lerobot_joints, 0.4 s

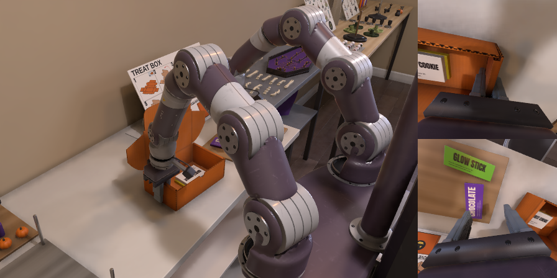R joints 4 31 16 89 1 44 -40, 493 -217 904, -1 2 -100, -58 82 2, 72. L joints -12 38 17 97 -2 24 15, 476 108 824, 8 0 -100, -2 100 0, 13. Torso joints 658. Base. Camera -140 624 1526, 55 -64 -53, -74 -67 4
{"right_j1.pos": 4.1, "right_j2.pos": 31.1, "right_j3.pos": 15.8, "right_j4.pos": 89.2, "right_j5.pos": 1.2, "right_j6.pos": 44.2, "right_j7.pos": -40.3, "right_grip.pos": 76, "left_j1.pos": -11.5, "left_j2.pos": 37.7, "left_j3.pos": 17.4, "left_j4.pos": 96.8, "left_j5.pos": -2.3, "left_j6.pos": 23.7, "left_j7.pos": 14.8, "left_grip.pos": 14, "t1.pos": 658.0, "forward.pos": 0.0, "left.pos": 0.0, "turn_left.pos": 0.0}

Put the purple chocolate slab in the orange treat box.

{"right_j1.pos": 7.8, "right_j2.pos": 38.9, "right_j3.pos": 15.3, "right_j4.pos": 82.3, "right_j5.pos": 0.3, "right_j6.pos": 43.9, "right_j7.pos": -27.5, "right_grip.pos": 76, "left_j1.pos": -11.5, "left_j2.pos": 37.5, "left_j3.pos": 17.4, "left_j4.pos": 97.0, "left_j5.pos": -2.3, "left_j6.pos": 23.8, "left_j7.pos": 14.7, "left_grip.pos": 10, "t1.pos": 658.0, "forward.pos": 0.1, "left.pos": -0.2, "turn_left.pos": 0.0}
